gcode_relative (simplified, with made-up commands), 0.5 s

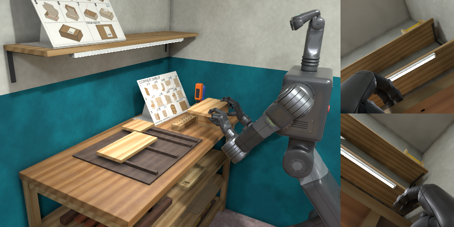R 452 -363 139, 100 6 1, -1 1 100, 62, tips 15 8 124, 24 85 125, 6 85 126, -10 41 66, -21 39 59. L 454 -172 139, 97 -22 2, 2 -1 -100, 22, tips 14 -28 122, 23 -64 124, 5 -65 124, -10 -42 58, -22 -41 53. Base. Camera -50 1296 689, 43 -84 -34, -88 -47 3

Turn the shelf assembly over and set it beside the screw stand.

T1 G91 G1 X-49.4 Y-2.8 Z5.0 A0.2 B0.4 C-0.3 S62.2
T2 G91 G1 X0.0 Y0.0 Z0.0 A0.0 B0.0 C0.0 S21.0
T2 M100 (index) -0.6 1.1 0.2
